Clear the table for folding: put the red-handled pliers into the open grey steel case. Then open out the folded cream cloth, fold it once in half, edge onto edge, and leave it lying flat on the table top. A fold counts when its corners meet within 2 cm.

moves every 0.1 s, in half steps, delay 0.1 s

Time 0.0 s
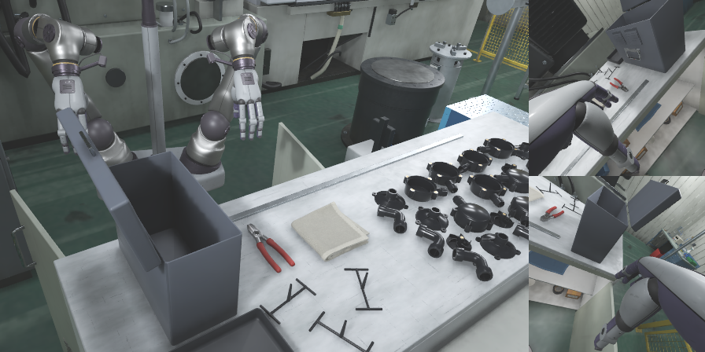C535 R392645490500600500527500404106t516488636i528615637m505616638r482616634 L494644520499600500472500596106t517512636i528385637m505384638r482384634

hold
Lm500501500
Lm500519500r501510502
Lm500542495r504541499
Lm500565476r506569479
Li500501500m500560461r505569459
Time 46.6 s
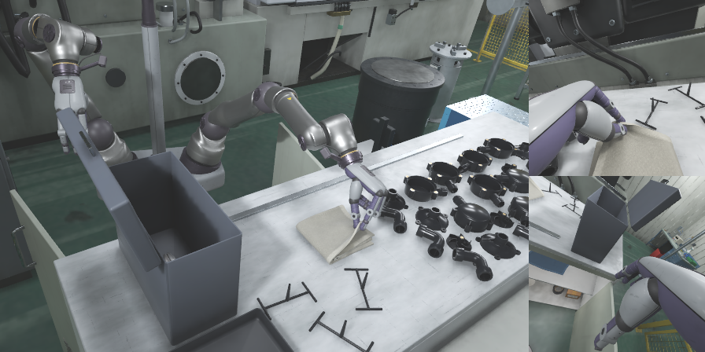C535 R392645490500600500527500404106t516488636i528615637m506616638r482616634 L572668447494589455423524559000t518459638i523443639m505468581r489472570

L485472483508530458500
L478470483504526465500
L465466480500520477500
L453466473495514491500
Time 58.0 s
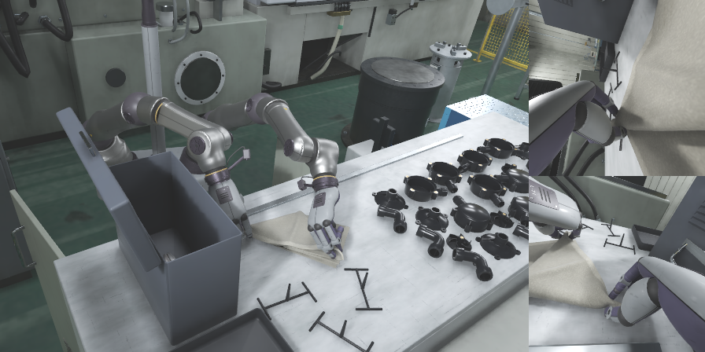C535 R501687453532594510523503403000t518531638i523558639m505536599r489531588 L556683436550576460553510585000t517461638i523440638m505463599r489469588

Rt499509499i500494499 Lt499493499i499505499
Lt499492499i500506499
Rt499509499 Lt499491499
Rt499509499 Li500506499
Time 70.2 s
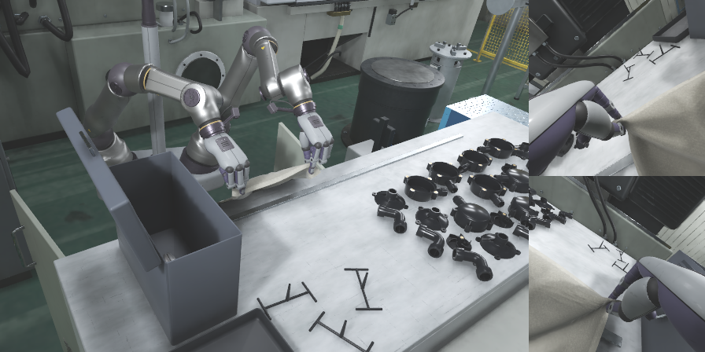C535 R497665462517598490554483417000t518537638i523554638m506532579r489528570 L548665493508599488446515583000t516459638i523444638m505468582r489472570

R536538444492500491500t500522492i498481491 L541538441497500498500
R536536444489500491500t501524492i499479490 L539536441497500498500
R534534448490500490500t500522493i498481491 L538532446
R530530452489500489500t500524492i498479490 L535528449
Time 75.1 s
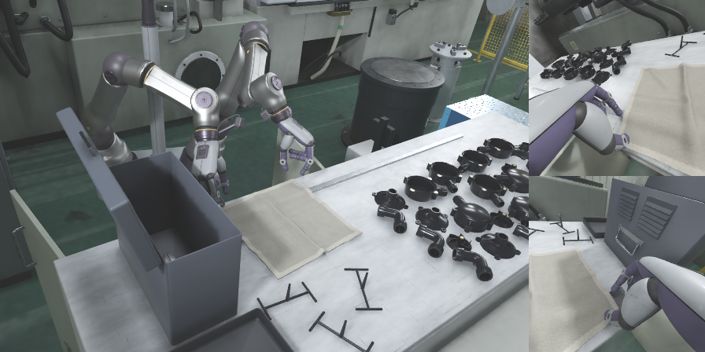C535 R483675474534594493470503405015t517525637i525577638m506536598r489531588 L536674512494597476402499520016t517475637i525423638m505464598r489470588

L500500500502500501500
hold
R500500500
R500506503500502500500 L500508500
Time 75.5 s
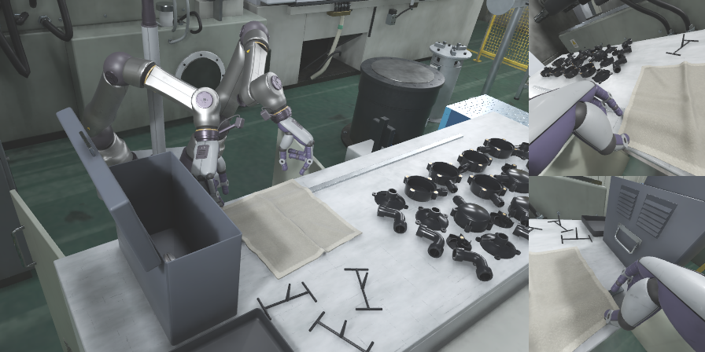C535 R483675474533594493470504405015t517525637i525577638m505536598r489531588 L536674512493597477402498520016t517475637i525423638m506464598r489470588

R500518503500506500500 L501518498
R500530503500508500500 L503530500
R499540504500510500500 L503540500
R499540504500508500500 L503540500
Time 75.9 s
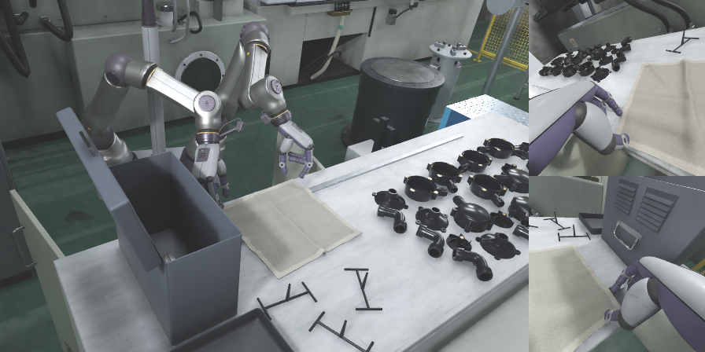C535 R483680474533594491466504406015t517525637i525577638m505536598r489531588 L536679512494597477402498520016t517475637i525423638m505464598r489470588

R500536503 L503534500
R500526500 L500526500
R500518500 L500518500
R500510500 L499508502
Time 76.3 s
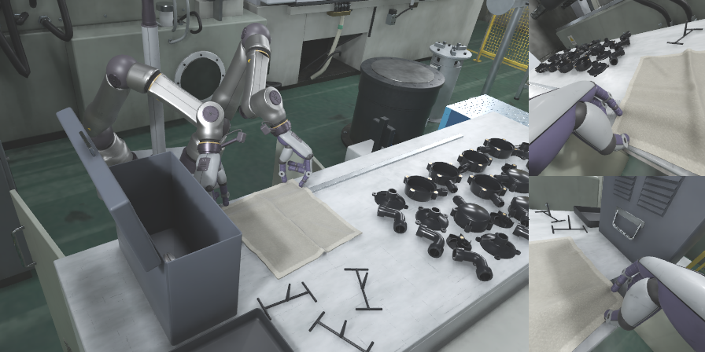C535 R483686475533594490463503407015t517525637i525575638m506536598r489531588 L537686511494597477402498520016t517475637i525423638m506464598r489470588

L500504500t500496500i500503500r500500499
Ri500502501 L500504500502500501500t500492499i499507499m500502496r500501496
Lt500488498i499511498m500502495r500502495
Ri500503501 Lt500491498i499508498m500502495r500501495
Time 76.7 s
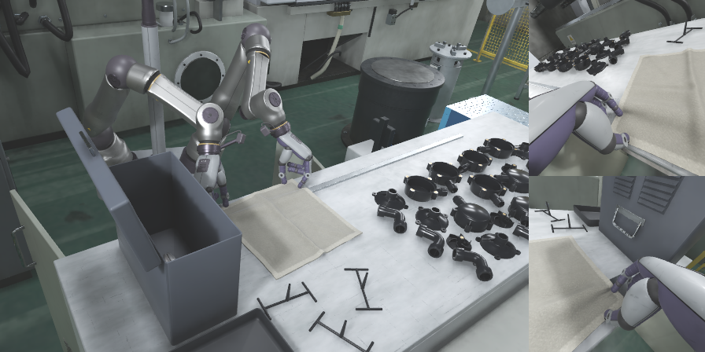C535 R483687475533594491463504407015t517525637i525575638m506536598r489531588 L537686511493597477402498520009t517471636i524427637m506465596r489470586

Rt499501500 Lt499496500i500502500m500502495r500501495
Lt499500501i500498501m500502495r500501495
Ri500504501 Lt499502501i500497501m500502495r500501495
Lt499501501i500499501m500500497r500500497
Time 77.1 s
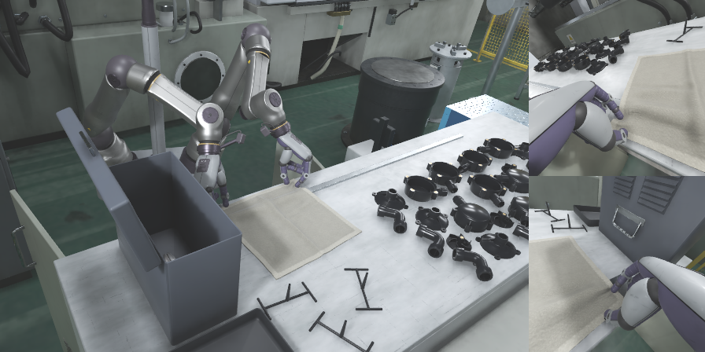C535 R483687475533594491463504407015t517525637i525575638m506536598r489531588 L537686511493597477402498520000t518466636i524432637m506467591r489471581

Lt499501500m500499500r500499500
Rt499505500i499495500 Lt499496499i500504499m500499503r500499503
Ri499494500 Lt499489497i499511497m500500501r500500501
Rt499506500i499494500 Lt500482495i498517494m500501496r500500497
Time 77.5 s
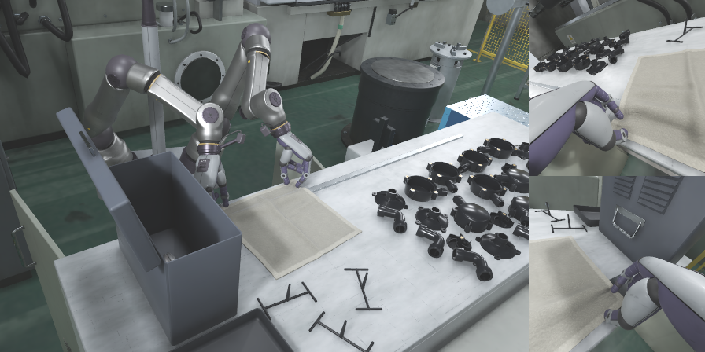C535 R483686475533594490463504407013t517526637i524574639m505536598r489531588 L537686511493597477402498520000t518466636i524433637m505467590r489471580

Rt499506500i499494500 Lt500484495r500501495
Rt499502500i499494500 Lt500487496i499509496m500501495r500501495
Rt499501499i499493499 Lm500501495r500500495
Ri499493499 Li499510496m500501495r500500495
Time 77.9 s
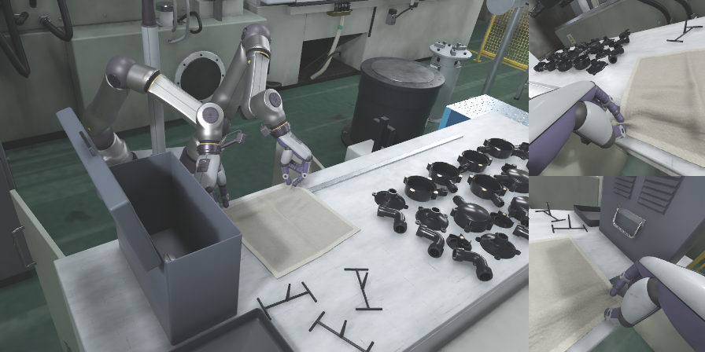C535 R483686475533594491463504407007t517527638i524565638m506536598r489531588 L537686511493597477402498520000t519458635i523440635m505468584r489472574

Ri499494500 Lt500487496m500501495
Li499511496m500500496
Ri500495500
Ri500494499 Lt500486495i499512495
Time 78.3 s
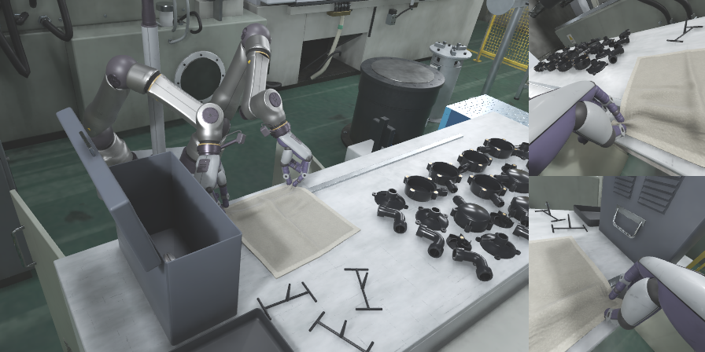C535 R483687475533594491463504407005t518527637i523559638m505536598r489531588 L537686511493597477402498520000t519458635i523440636m506468580r489472571

Ri499494499 Li499513495
Ri500495499
Rt499503500i500499500
Rt499511498i499493497m500499498r500499498 Lt500485495
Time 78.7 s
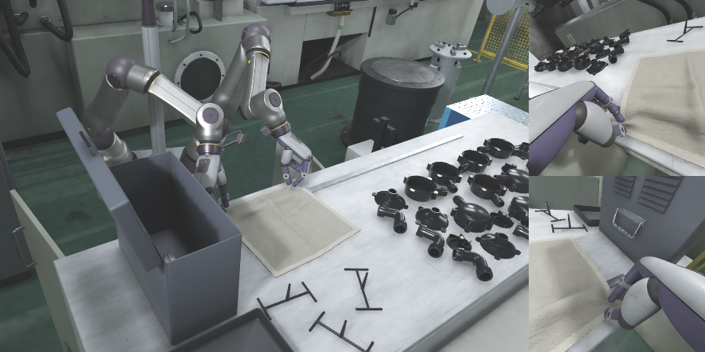C535 R483687475533594491463504407002t518527637i523553637m505536598r489531588 L537686511493597477402498520000t519458635i523441636m505468579r489472571

Rt500519496i499486494m500498495r500498495
Rt501524494i499482491 Li499513494
Rm500498495r500499495 Lt500484494
Rt500519494i499487493m500498495r500499495
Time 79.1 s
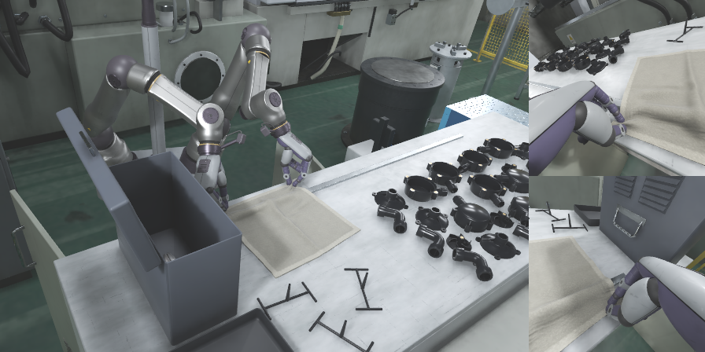C535 R484687475533594491463504407000t519534636i522545634m505534593r489529583 L537686511493597477402498520000t519458636i523441636m505468579r489472571

Rt500520494m500498495r500499495
Rm500498495r500499495
Rm500499495r500499495
Rt500520494m500499495r500499495
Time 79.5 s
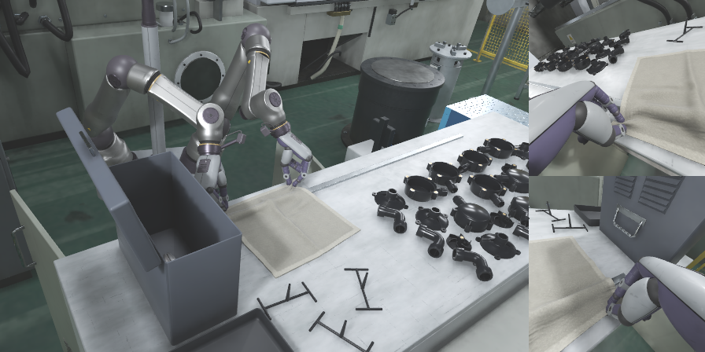C535 R484687475533594491463504407000t518535636i522545634m505532587r489528577 L537686511493597477402498520000t519458636i523441636m505468579r489472571

R497500498m500499495r500500495 L502498501
R496492499m500499495r500500496 L502490501
R492482507t501520494m500500496r500501497 L499480502
R488472519 L496472505
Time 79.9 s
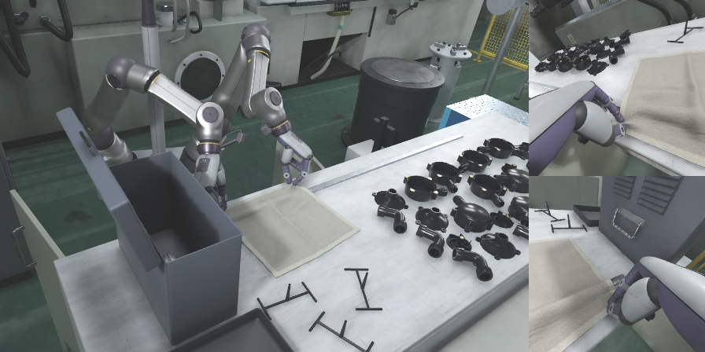C535 R483685476533594491463504407000t517537636i522546635m505531581r489528571 L537684512493597477402498520000t519458635i523441636m505468579r489472571

R486470524t502519494m500501497 L494470508
R485476522 L494478508
R490486515 L495486506
Ri499489494
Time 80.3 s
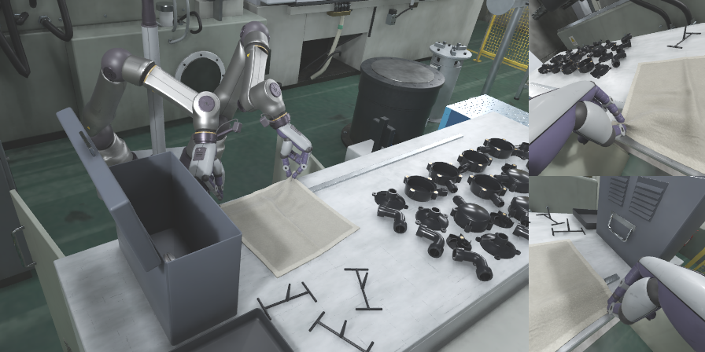C535 R480680480533594491463504407000t517537636i522546635m506532579r489528571 L535679513493597477402498520000t519458635i523441636m505468579r489472571

R499500502t501515495i499492496m500499498r500499499
Rt500506498i500500499m500499497r500499497
Rt500501499i501504501m500500499r500500499
Rt500500499i501504501m500500502r500501501 L500500500
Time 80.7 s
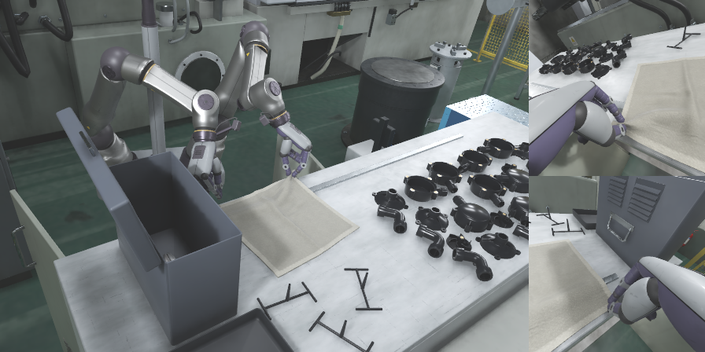C535 R480680480533594491463504407000t517538636i522550636m505531578r489527569 L535679514493597477402498520000t519458635i523441636m505468579r489472571

R501500498500498500500t500497500i501509502m500500504r500501506
R504502498500494500500t500491501i502518503m500502513r500501510
R507502495497490500500t500487501i502521502m500504514r500501510
R507502491497488500500i502518500m500505513r500502510
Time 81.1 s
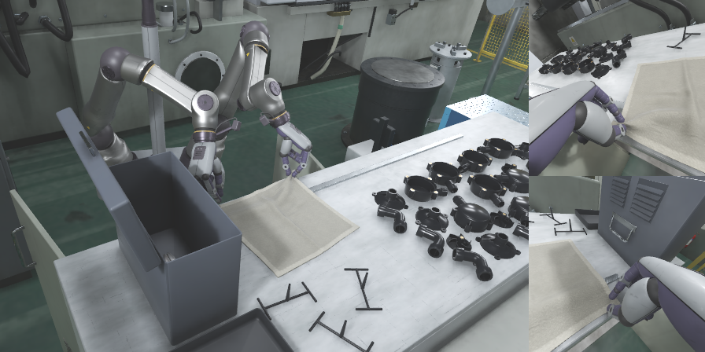C535 R481680480533594491467503406003t517531636i524567639m505533589r489528578 L535679514493597477402498520000t519458635i523441636m506468579r489472571

R509502489500488500500m500503509r500502510
R510502490497486500500m500501506
R510502490497486500500i500501500
R507502491498488499500
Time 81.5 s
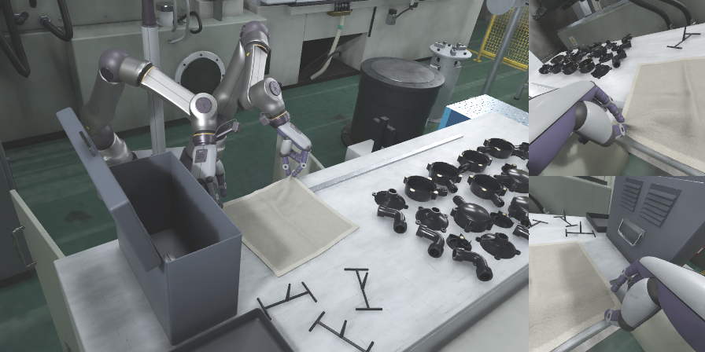C535 R483681478533594493477501403016t517525636i525577638m505536598r489530588 L535679514493597477402498520000t519458635i523441636m505468579r489472571

R508502493500490500500
R505502497500492500500t500501500
R502502497
hold
